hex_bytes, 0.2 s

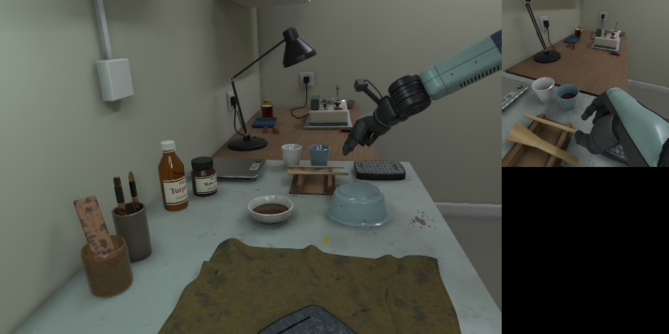R 253 294 956, -54 83 13, 20 -3 98, 11, tips 15 28 124, 15 65 125, 7 44 74, -10 40 66, -21 39 59. Camera 384, -2 33 94, 100 6 0

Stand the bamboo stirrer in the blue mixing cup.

7D080A8A7808815827E26800800800800800800800800800800800800800800800
